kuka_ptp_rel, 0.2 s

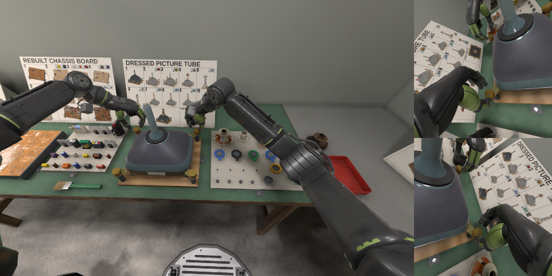R joints 64 6 -53 77 50 -75 6, 567 64 90, 0 0 -100, 68 74 0, 33, tips 15 23 124, 24 70 125, 6 71 126, -10 40 66, -22 39 59. L joints 84 54 -85 67 117 -66 -58, 568 316 90, 1 -1 -100, -43 90 -1, 29, tips 15 -24 125, 23 -69 125, 7 -69 125, -10 -40 66, -21 -39 59. Torso joints 303. Base. Head 2 47. Camera 103 5 523, 68 2 -73, 3 -100 0

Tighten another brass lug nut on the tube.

R: PTP_REL {A1 0.66, A2 -0.06, A3 0.57, A4 -2.87, A5 5.42, A6 0.83, A7 -10.23}
R: GRIP(32.6)
L: GRIP(29.4)
